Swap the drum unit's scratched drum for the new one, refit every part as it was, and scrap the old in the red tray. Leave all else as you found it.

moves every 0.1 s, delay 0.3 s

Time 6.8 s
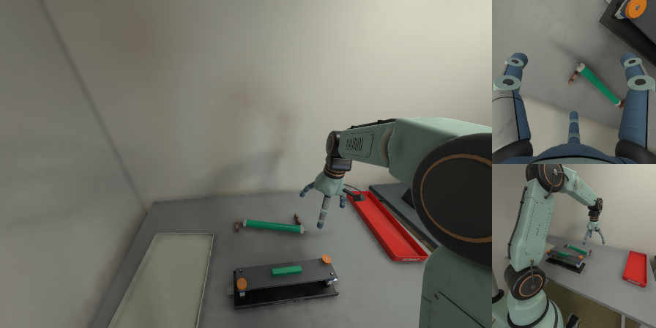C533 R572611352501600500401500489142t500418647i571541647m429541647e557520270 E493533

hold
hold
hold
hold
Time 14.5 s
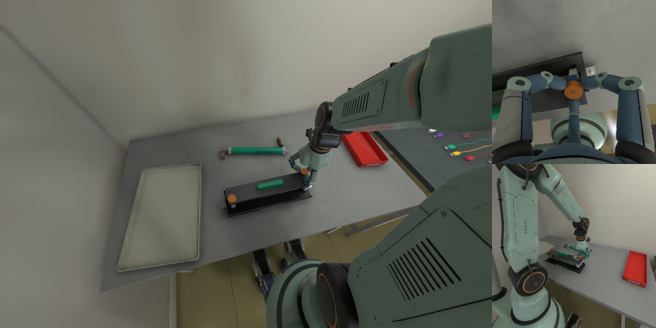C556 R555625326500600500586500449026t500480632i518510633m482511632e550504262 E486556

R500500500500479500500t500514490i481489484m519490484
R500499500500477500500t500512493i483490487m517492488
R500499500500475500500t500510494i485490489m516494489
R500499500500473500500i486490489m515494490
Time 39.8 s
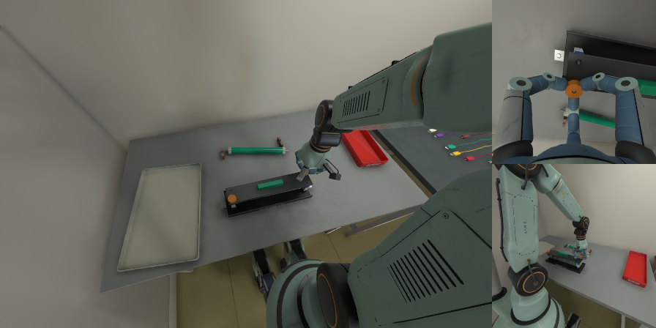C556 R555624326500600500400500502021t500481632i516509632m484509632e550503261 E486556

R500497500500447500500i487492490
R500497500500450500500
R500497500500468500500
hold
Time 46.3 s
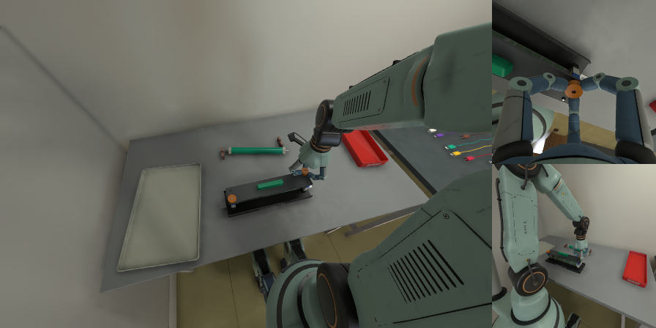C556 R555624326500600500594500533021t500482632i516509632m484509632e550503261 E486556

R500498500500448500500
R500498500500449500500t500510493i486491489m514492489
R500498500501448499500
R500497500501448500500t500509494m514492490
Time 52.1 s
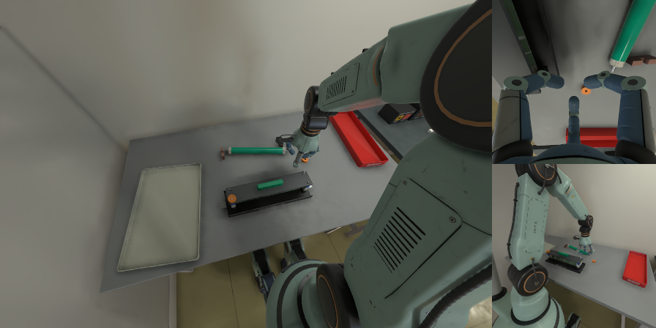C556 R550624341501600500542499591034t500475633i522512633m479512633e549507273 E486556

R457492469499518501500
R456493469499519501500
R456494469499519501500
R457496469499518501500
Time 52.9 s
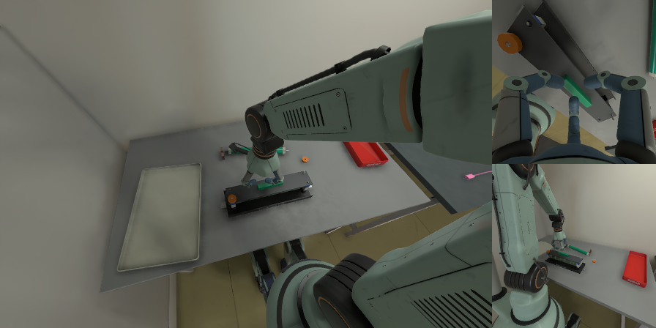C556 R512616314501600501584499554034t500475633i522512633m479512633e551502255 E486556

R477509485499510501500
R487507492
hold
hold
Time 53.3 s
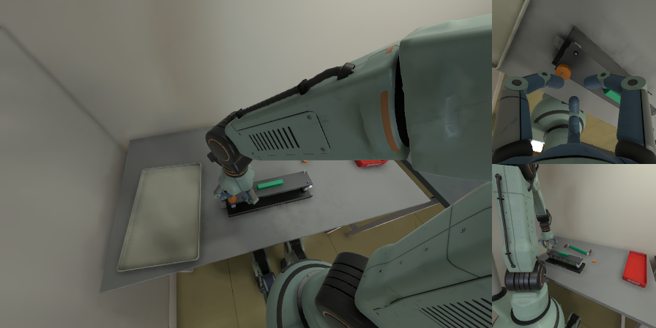C556 R495617303501600501595499532034t500475633i522512633m479512633e550503258 E486556

R500500500500501500500
hold
hold
R499507502
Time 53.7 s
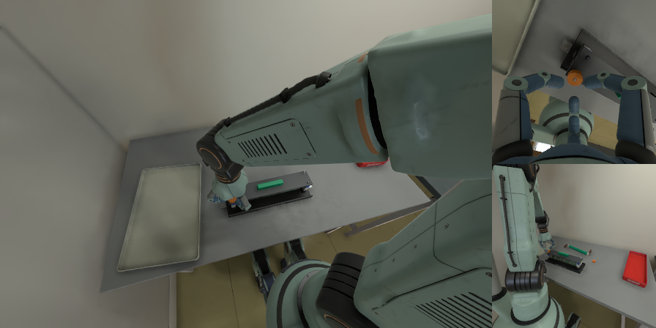C556 R492618301500600500596500528034t500475633i522512633m479512633e548503259 E486556

R498514504
R498515503
R499512501
R500507500
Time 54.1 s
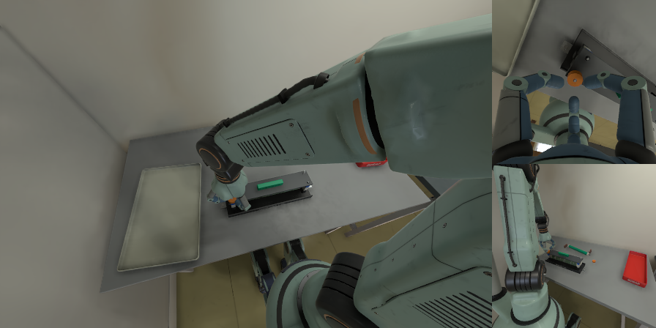C556 R492619301500600500596500527034t500475633i522512633m479512633e547503260 E486556

R501502500
hold
hold
R500500500500499500500t500506500i496498500m504497500
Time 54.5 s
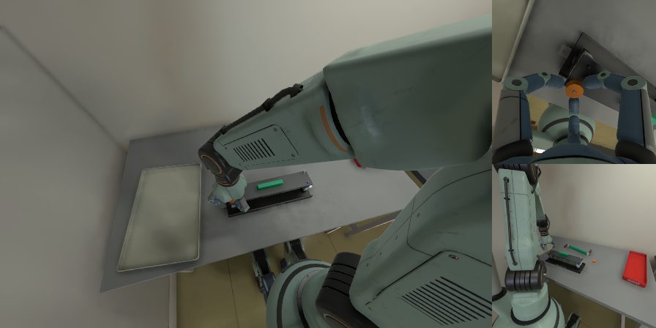C556 R491625302500600500596500527034t500475633i522512633m479512633e544504263 E486556

hold
R500501500500498500500i496498500m505497500
R500501500500495500500t500501500i496498500m505498500
R500500500500489500500t500502498i496498498m505498498
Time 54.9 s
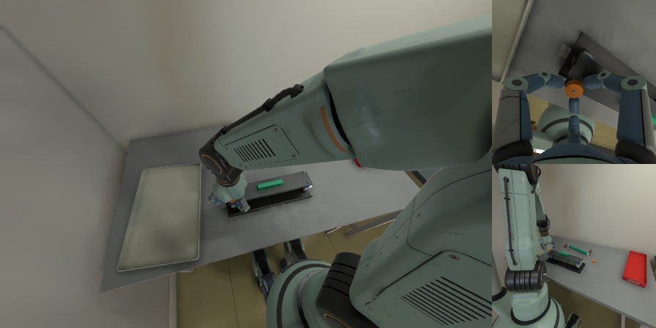C556 R491625302500600500596500527032t500476633i521512633m479512633e544504263 E486556

R500500501500483500500t500509494i487492491m513493490
R500500501500479500500t500516489i480488483m521489482
R500500501500477500500
R500499501500475500500t500515490i481488484m521490483
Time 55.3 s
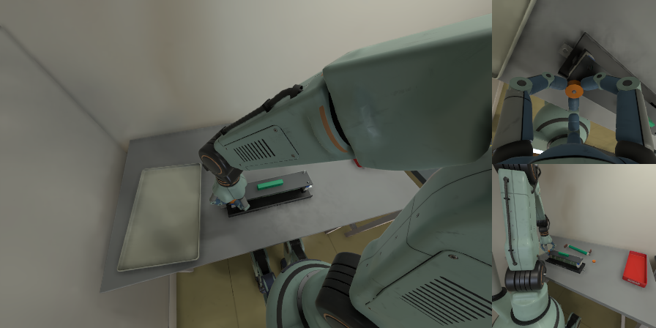C556 R491625302500600500593500536023t500480633i517510633m483509633e544504263 E486556

R500499501500473500500t500513491i482489485m520491485
R500499501500471500500t500512492i484489487m518492486
R500498501500469500500t500511493i485490488m517493488
R499499501500464500500t500510494i486490489m517494489
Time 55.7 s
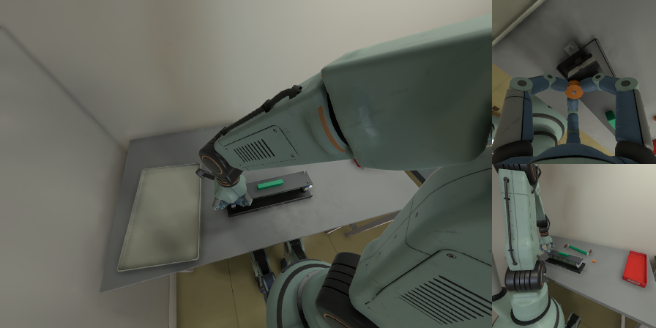C556 R492625302500600500575500566019t500482631i515509631m484507631e544504263 E486556

R499499501500459500500i487491489m516495489
R500499501500453501500t500509494i487491490m516495490
R499499501500449501500i488491490m515495490
R499499501500446500500
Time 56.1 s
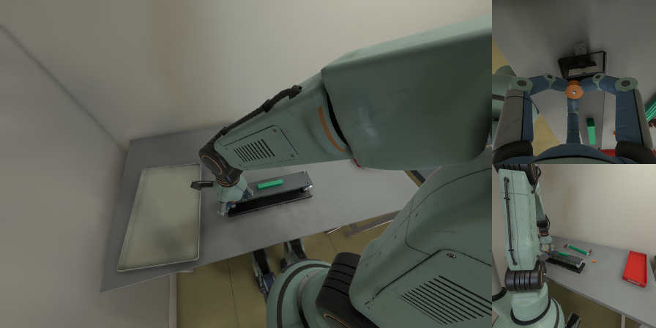C556 R491625302500600500537500593019t500482631i515509631m484507631e544504263 E486556

R499499500500446500500
R499499500501447500500
R499499500501446500500
R499499500500446500500
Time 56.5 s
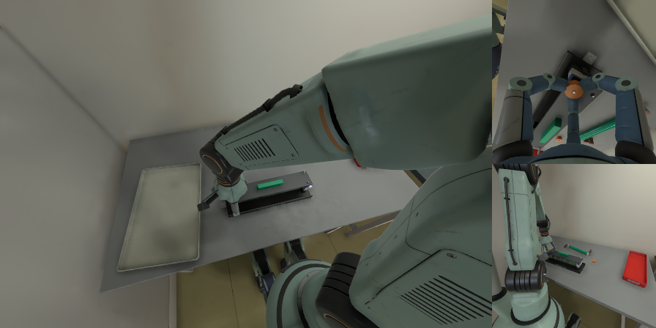C556 R491625302500600500463500593020t500482631i516509631m485507631e544504263 E486556

R500499500500445500500
R500499500500446500500
R500499500500446500500
R500498500500447500500
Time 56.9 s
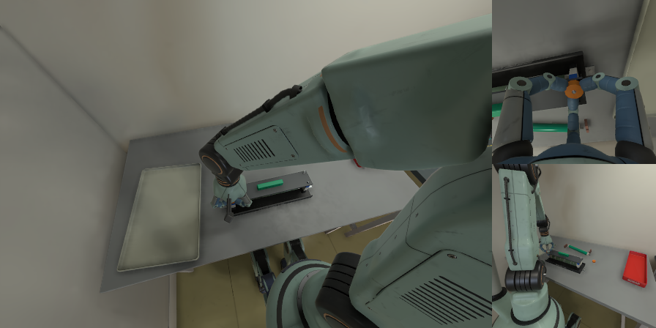C556 R491625302500600500407500537020t500482631i516509631m485507631e544504263 E486556

R500498500500446500500
R500499500501447500500
R500499500501447500500
R500498500500446500500
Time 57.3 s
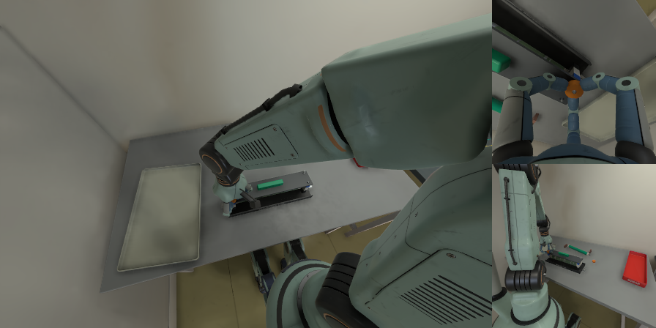C556 R491625302500600500409500458020t500482631i516509631m485508631e544504263 E486556

R500498500500447500500
R501498500500447500500
R501498500500447500500
R501498501500446500500
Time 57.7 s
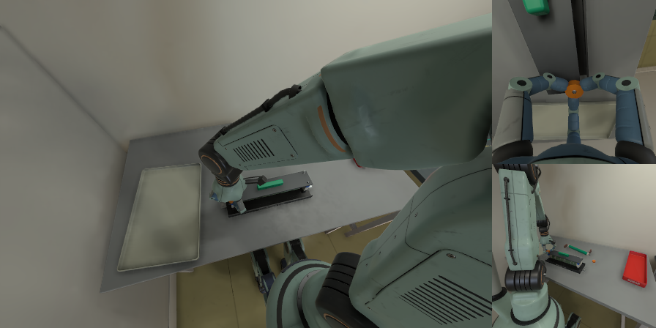C556 R491625302500600500468500405020t500482631i516509631m485508631e544504263 E486556

R501498501500450501500
R500498501500469501500
Rt500508495
R500498501500498500500
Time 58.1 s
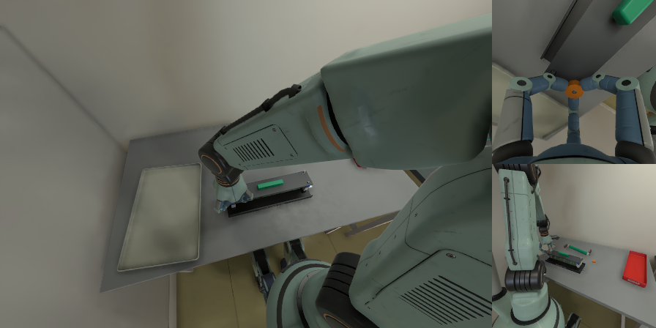C556 R491625302501600500547500412020t500482631i516509631m485508631e544504263 E486556

hold
hold
Rt500506497i490493493m511496493
R500499501500502500500t500502499i496497498m504498498
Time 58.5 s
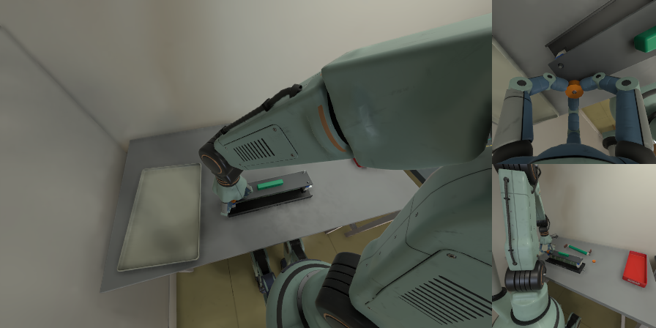C556 R491625302500600500570500429020t500482631i516509631m485508631e544504263 E486556

R500499501500503500500t500499500i501500500m499500500
R500499501500506500500t500497500i503501500m498501500
R500499501500525500500t500496500i503502500m497502500
R501500500500545500500m498501499
R501500500500553500500
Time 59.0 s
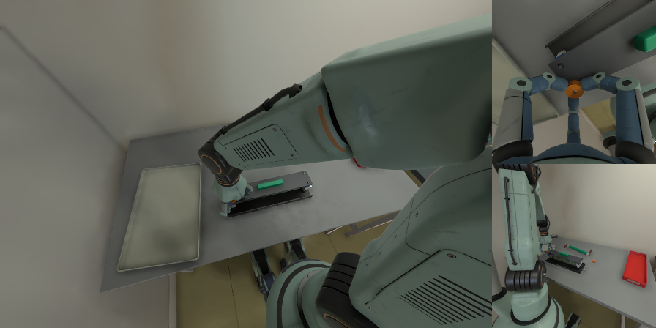C556 R491625302500600500569500428022t500481632i517509632m484509632e544504263 E486556

R500500500500555500500m499501500
R500500500500555500500
R500500500499556500500
R500500500499555500500t500499501m499501501
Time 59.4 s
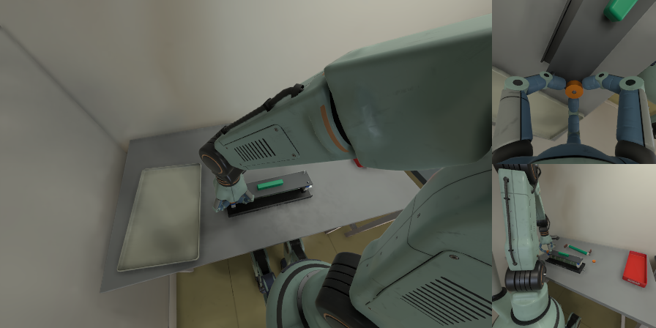C556 R491624302500600500519500402029t500478632i519511632m481510632e544504263 E486556

R500500500500555500500i501501501
R500500500500555500500
R500500500499555500500
R500500500499555500500
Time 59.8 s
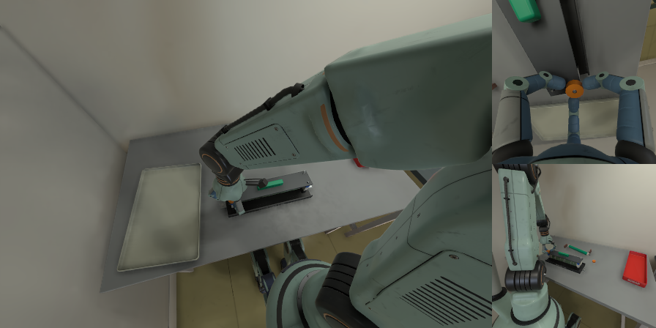C556 R491624302500600500440500420029t500477632i520511632m480511632e544504263 E486556

R500500500500555500500
R500499500500555500500
R500499500499555500500
R500500500499555500500
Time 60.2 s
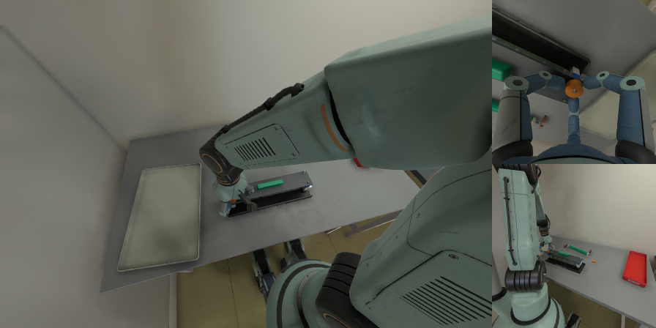C556 R491624302500600500400500491031t500476633i520512633m480511633e544504263 E486556

R500500500500554500500
R500500500500554500500
R500500500500555500500
R500500500500555500500
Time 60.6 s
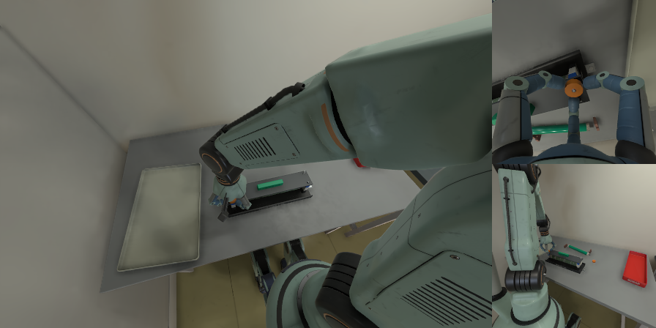C556 R491624302500600500427500568031t500476633i520512633m480511633e544504263 E486556

R500500500499555500500
R500500500499555500500
R500500500500555500500
R500500499500555500500
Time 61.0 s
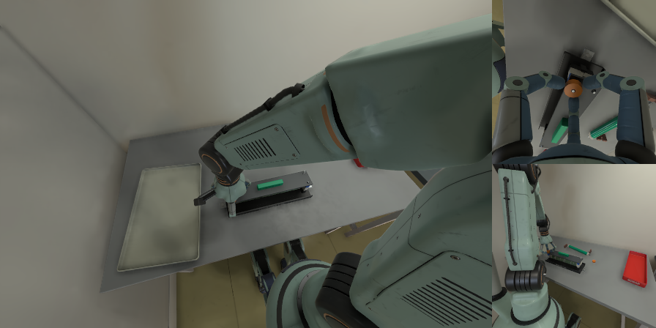C556 R491624302500600500500500600031t500476633i520512633m480511633e544504263 E486556

R500500499500556500500
R500500500500555500500
R500500500500555500500
R500499500500554500500
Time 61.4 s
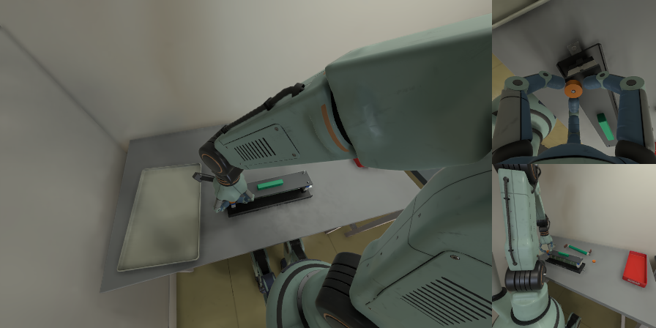C556 R491624302500600500574500567031t500476633i520512633m480511633e544504263 E486556

R500499500499551500500
R500500500499533500500
hold
hold
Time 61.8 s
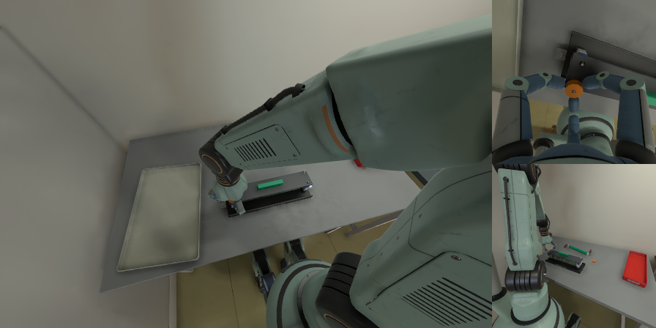C556 R491624302500600500600500491031t500476633i520512633m480511633e545504262 E486556

R500500500501500500500
hold
R500500500500500500500
Rt500505500i496497500m504498500
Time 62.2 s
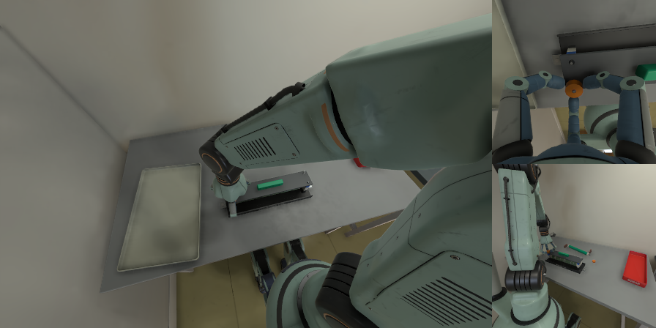C556 R491624302500600500593500463031t500476633i520512633m480511633e544504263 E486556

R500501500
R500501500500499500500t500505500i495497500m504498500
R500501500500498500500t500501500i498499500m502499500
R500501500500496500500t500506496i490495493m510494493
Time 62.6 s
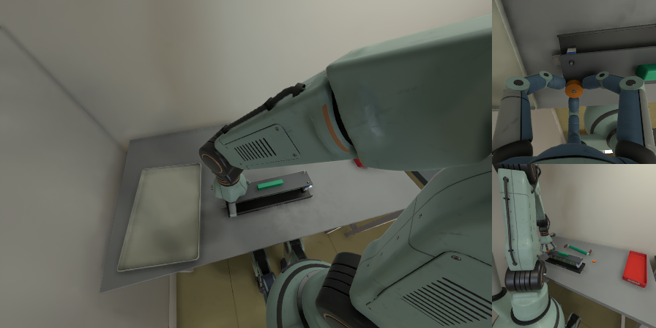C556 R491624302500600500593500463028t500479633i519511633m481511633e545504263 E486556

R500501500500489500500t500513491i482489485m519489485
R500500500500480500500t500516488i478487480m522488480
R500499500500466500500t500514490i480488483m521489483
R500499500500454500500t500511493i485491488m517491488
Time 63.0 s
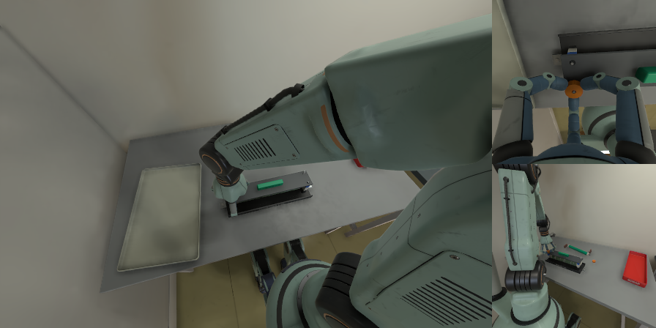C556 R491625302500600500595500468021t500482632i516509632m484509632e544504263 E486556

R500499500501448500500t500508495i487493491m514492491
R500499500501446500500t500509494i486492490m515492490
R500499500501446500500t500510493i485492489m516491488
R500499500500446500500
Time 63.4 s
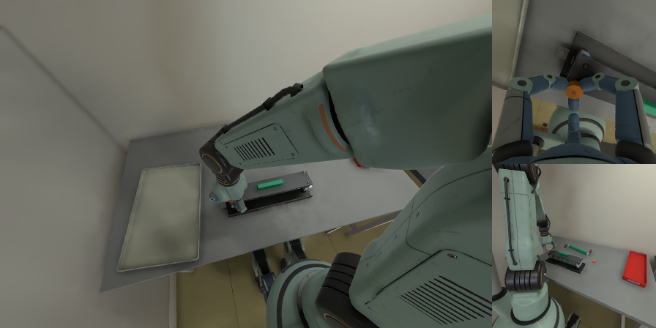C556 R491625302500600499597500523020t500482632i515509632m484509632e544504263 E486556

R500499500500447500500i486492489m516492489
R500499500501446500500
R500499500501446500500
R500499501500446500500
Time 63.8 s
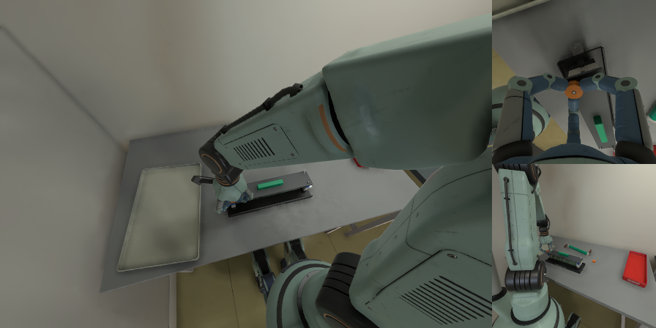C556 R491625302500600499550501586020t500482632i515509632m483509632e544504263 E486556

R500499501500447500500
R500499501500447501500t500510494i487492490m515493490
R500499501500447501500
R500499501501447501500
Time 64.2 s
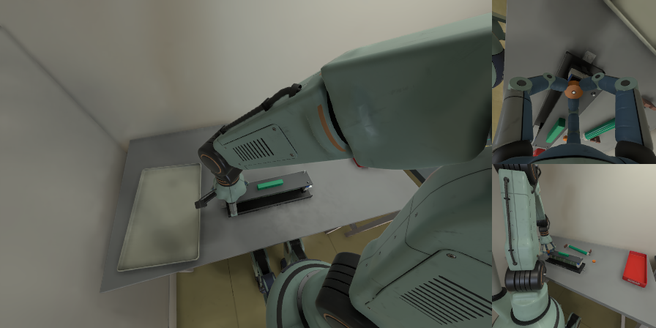C556 R491625302501600500471501596020t500482632i515508632m484509632e544504263 E486556

R500499501501447501500
R500499501500446500500
R500499501500446500500
R499499501500446500500
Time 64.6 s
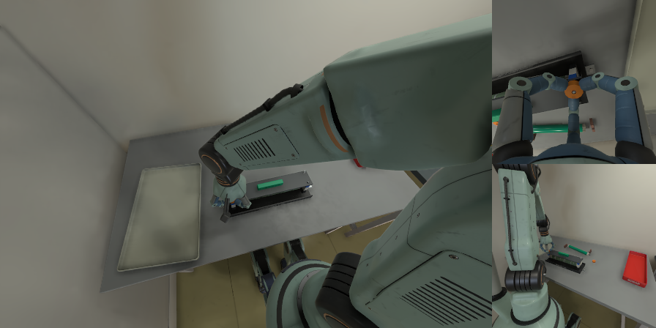C556 R491624302500600500411500546020t500482632i516508632m484509632e544504263 E486556

R499499501500448500500
R499499501500447501500
R499499501500446501500
R499499501500447500500
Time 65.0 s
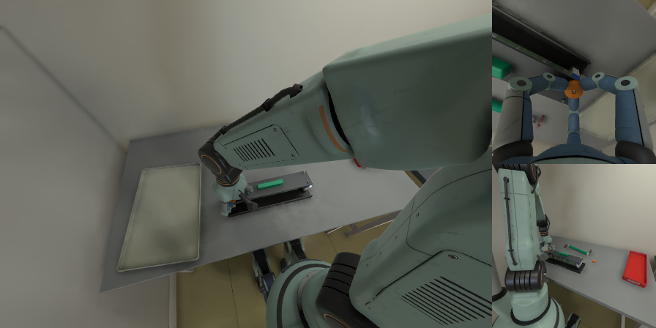C556 R491624302501600500405501468021t500482632i516508632m484509632e544504263 E486556

R499499501500447500500
R499499501500446500500
R499499500500447500500t500509494i486494490m513492490
R499499500500447500500
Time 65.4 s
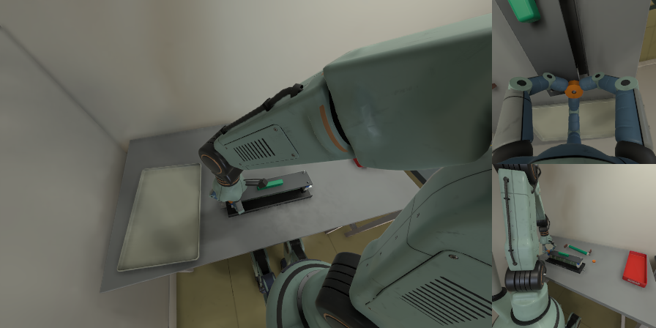C556 R491624302500600500459500409021t500482632i516508632m484509632e544504263 E486556

R499499500500446501500
R499499500500450501500
R499499500500469500500
hold
